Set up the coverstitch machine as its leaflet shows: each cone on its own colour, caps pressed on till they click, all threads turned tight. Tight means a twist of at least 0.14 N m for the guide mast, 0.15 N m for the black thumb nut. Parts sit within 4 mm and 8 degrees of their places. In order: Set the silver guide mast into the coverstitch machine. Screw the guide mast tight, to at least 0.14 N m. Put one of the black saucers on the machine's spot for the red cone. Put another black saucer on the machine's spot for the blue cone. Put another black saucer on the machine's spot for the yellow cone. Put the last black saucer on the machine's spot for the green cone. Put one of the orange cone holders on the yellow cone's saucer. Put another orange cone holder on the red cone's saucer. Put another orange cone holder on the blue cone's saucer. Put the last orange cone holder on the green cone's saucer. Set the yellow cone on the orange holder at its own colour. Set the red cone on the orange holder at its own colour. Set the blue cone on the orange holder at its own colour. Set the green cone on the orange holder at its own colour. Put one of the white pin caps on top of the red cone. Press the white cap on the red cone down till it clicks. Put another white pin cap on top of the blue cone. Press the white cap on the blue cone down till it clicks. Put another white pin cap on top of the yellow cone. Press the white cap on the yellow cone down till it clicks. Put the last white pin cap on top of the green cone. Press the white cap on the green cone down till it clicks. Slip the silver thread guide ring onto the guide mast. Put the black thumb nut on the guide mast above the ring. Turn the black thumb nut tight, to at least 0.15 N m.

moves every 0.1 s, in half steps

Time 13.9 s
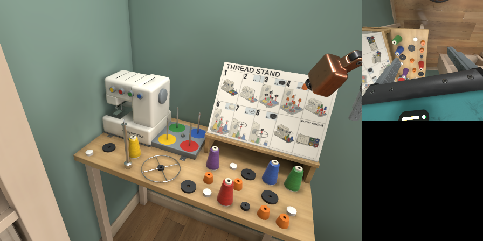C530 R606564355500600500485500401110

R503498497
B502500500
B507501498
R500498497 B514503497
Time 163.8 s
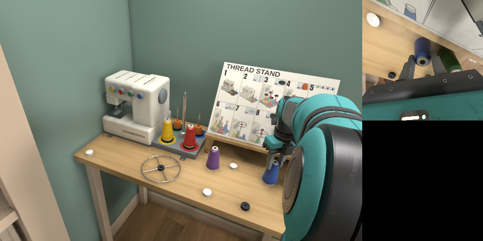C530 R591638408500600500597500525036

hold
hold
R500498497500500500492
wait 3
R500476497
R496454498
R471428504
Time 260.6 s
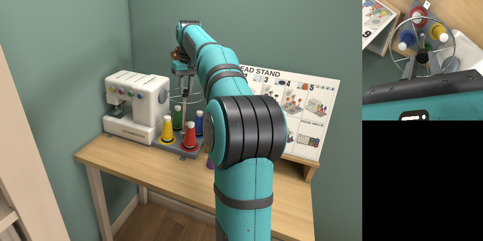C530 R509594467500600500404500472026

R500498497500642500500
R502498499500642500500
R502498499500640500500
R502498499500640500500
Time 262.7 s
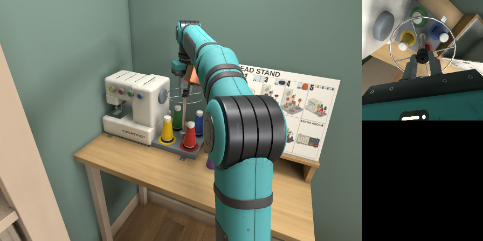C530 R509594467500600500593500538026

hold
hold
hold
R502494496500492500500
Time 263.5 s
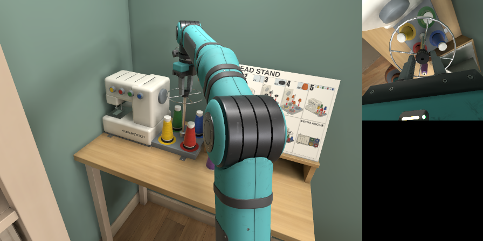C530 R508594467500600500561501579036

R500496497500360500500
R500496497503360500500
R500496497503360500500
R502496496503360500500
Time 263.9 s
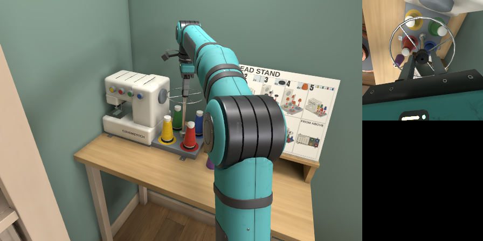C530 R508594467500600500482500598036

R502496496500360500500
R503498497500360500500
R502498499500360500500
R502498499501360502500
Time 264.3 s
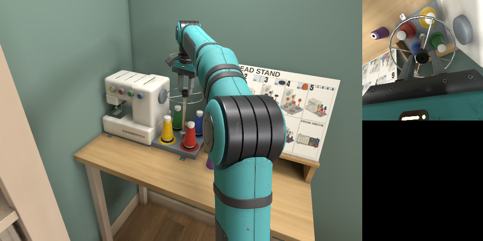C530 R509594467500600499415500552036

R500496497501360502500
R502496496501360502500
R502496496501360502500
R502496496501360502500
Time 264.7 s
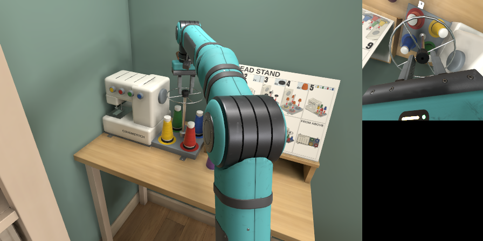C530 R509594467500600500404500472036

R502496499501360502500
R502496499500360500500
R502498499500360500500
R500498497500360500500
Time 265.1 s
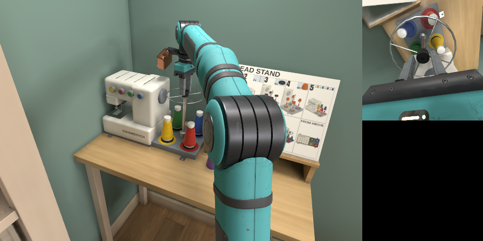C530 R509594467500600500457500410036

R500498497500360500500
R502496496500360500500
R502496496498360501500
R500496497498368501500
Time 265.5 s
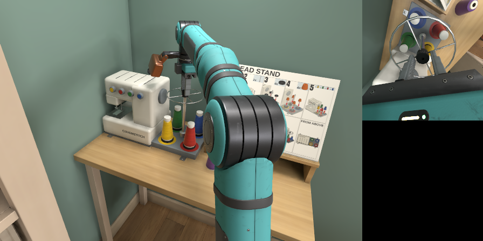C530 R509594467500600500538500407036

R502496499498406501500
R502496499500450500500
hold
hold
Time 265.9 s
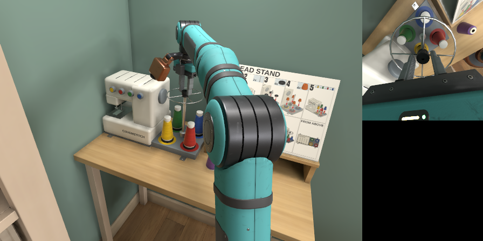C530 R509594467500600500565500424036

hold
R500498497500502500464
hold
hold
hold
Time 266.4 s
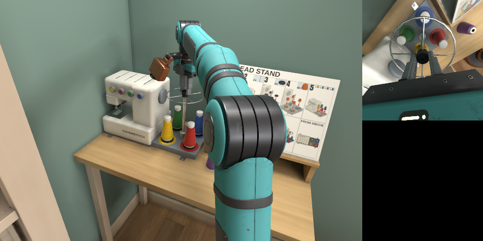C530 R509594467500600500564500423027

R500498497500508500500
R500498497500546500500
R500498497500590500500
R500498497500624500500
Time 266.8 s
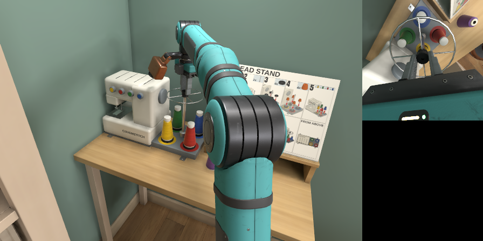C530 R509594467500600500545500411027

R500498497500636500500
R500498497500640500500
R500498497500640500500
R500498497500640500500
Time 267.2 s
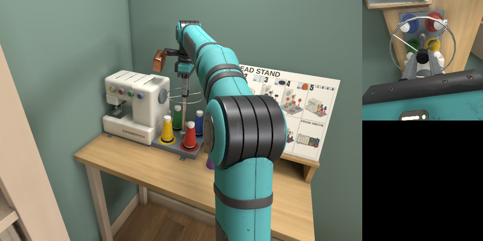C530 R509594467500600500466500406027

R500498497500640500500
R500498500500640500500
R500498500500640500500
R500498500500640500500
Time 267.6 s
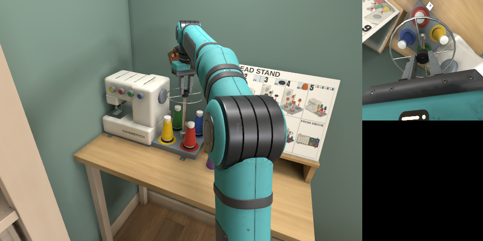C530 R509594467500600499407500462027

R500498500502640499500
R502498499502640499500
R502498499502640499500
R502498499502640499500
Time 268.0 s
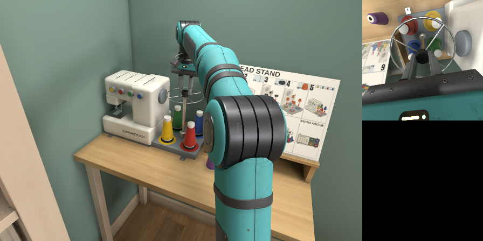C530 R508594467500600500410500543027

R502498499502640499500
R502498499500640500500
R502498499500642500500
R502498499499642498500
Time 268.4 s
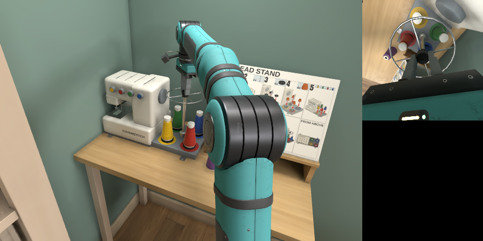C530 R508594467500600500472500596027

R502498499499640498500
R502498499500640500500
R502498499500640500500
R502498499500640500500
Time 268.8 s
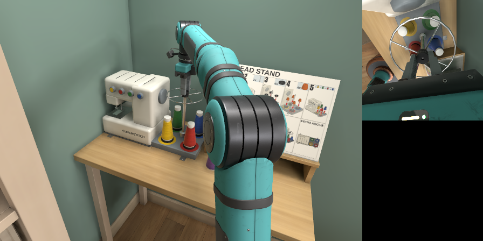C530 R508594467500600500553500585027

R502498499500632500500
R503498497500594500500
hold
R502498496500516500500
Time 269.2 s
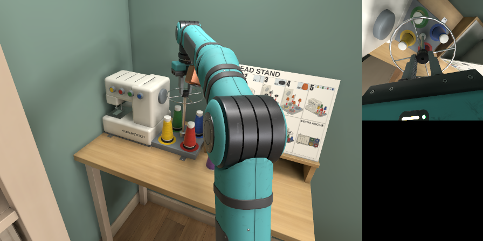C530 R509594467500600500592500540027

hold
hold
hold
R502498499500500500510
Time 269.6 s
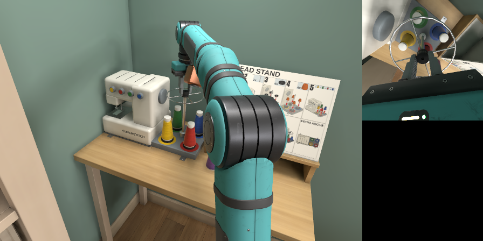C530 R509594467500600500592500538027

R502498499500500500509
hold
hold
R502496496500492500500
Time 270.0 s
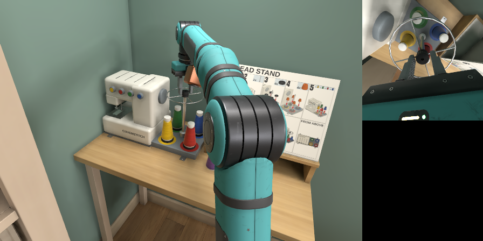C530 R509594467500600500592500538036

R502496496500454500500
R500496497500410500500
R500496497500376500500
R500496497500364500500
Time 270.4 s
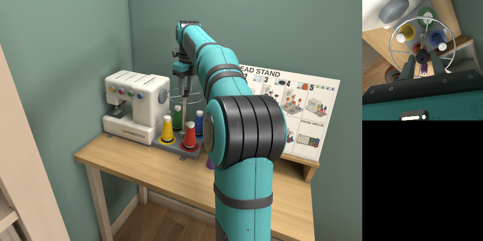C530 R509594467500600500561500579036

R500498497500360500500
R500496497500360500500
R500498497500360500500
R502496496500362500500
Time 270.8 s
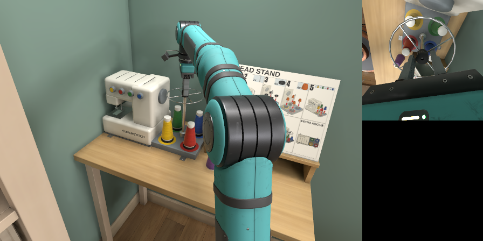C530 R508594467500600499482501598036

R502496496501362502500
R503496497501362502500
R502496499501360502500
R502498499503360500500
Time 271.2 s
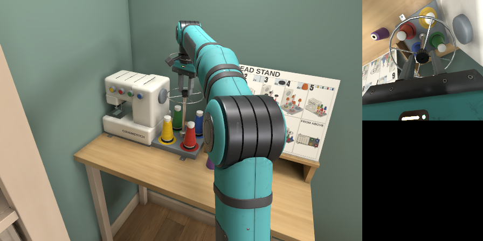C530 R509594467500600499416500554036

R500498497503360500500
R502496496501362502500
R502496496500362500500
R502496499500368500500
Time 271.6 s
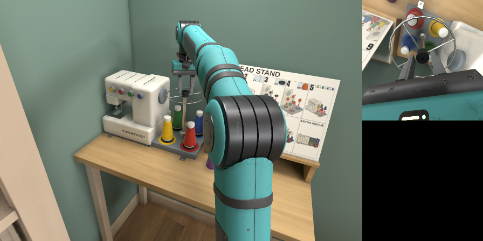C530 R509594467500600500403500474036

R500496497500406500500
R500496497
hold
R500498497501498502500
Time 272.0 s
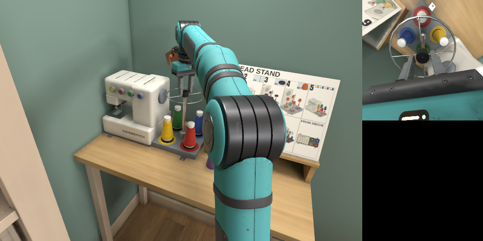C530 R508594467500600500416500446036

hold
R502496496500500500464
hold
hold
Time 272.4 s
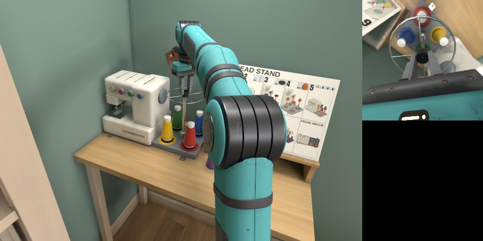C530 R508594467500600500416500446026

hold
R502496499500520500500
R502496499500554500500
R502496499500588500500
R500498497500604500500
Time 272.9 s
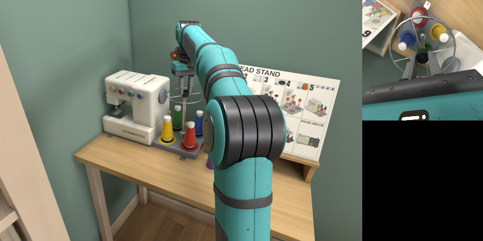C530 R509594467500600500405500468026

R500498497500610500500
R500498497500610500500
R500498497500610500500
R500498497500610500500
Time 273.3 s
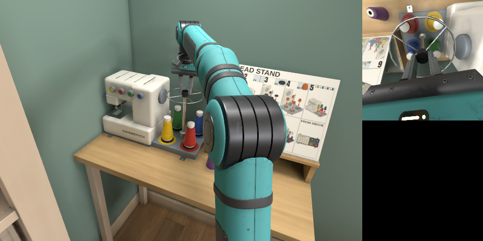C530 R509594467500600500406500533026

R500498497500600500500
R500498497500582500500
R500498497500566500500
R500498497500558500500
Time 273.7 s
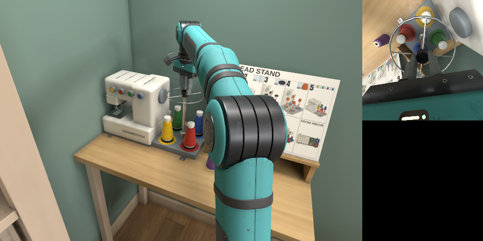C530 R509594467500600500435500576026

R500498497500556500500
R502498499500556500500
R502498499500556500500
R500498497500556500500
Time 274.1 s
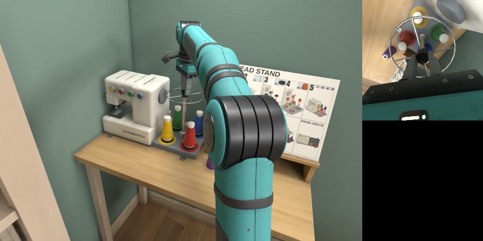C530 R509594467500600500464500593026

R500498497500558500500
R500498497500558500500
R500498497500558500500
R502496499500558500500
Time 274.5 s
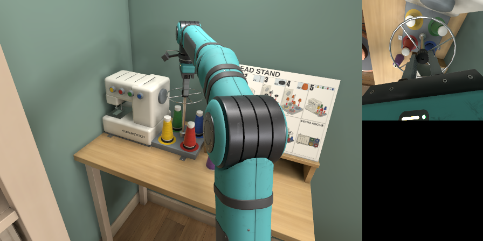C530 R508594467500600500495500600027

R502496499500558500500
R502496499500558500500
R500496497500558500500
R500496497500558500500
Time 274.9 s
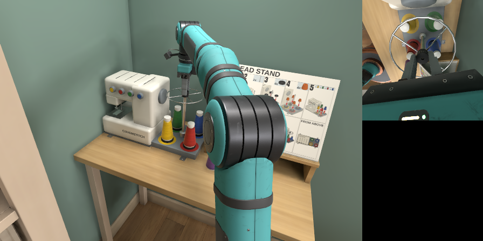C530 R508594467500600500529500596027

R502496499500558500500
R502496499500556500500
R502496499500556500500
R502496499500558500500
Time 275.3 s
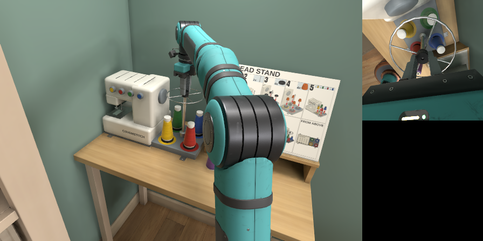C530 R508594467500600500558500581025

R502496499500560500500
R502496499500560500500
R502496496500560500500
R502498496500558500500
